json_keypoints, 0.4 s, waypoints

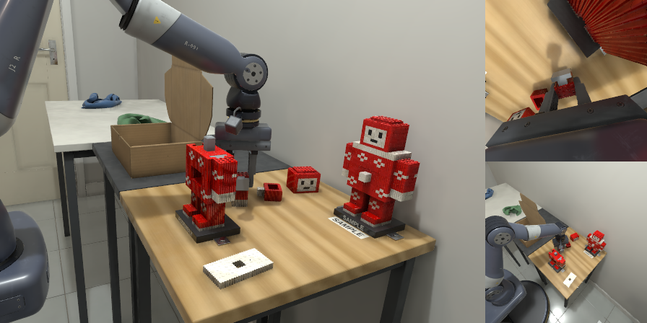R 539 -102 54, 1 0 -100, -87 49 -1, 31. Base. Camera 132 -676 321, 55 78 -30, 82 -56 6
{"arm": {"points": [537.1, -102.3, 174.4, 561.0, -115.2, 54.7, 516.4, -89.8, 54.1]}, "base": [0.0, 0.0, 0.000]}

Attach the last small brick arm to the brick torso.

{"arm": {"points": [533.6, -100.8, 200.7, 544.1, -105.8, 80.9, 526.4, -96.3, 80.6]}, "base": [-0.1, 0.0, 0.000]}
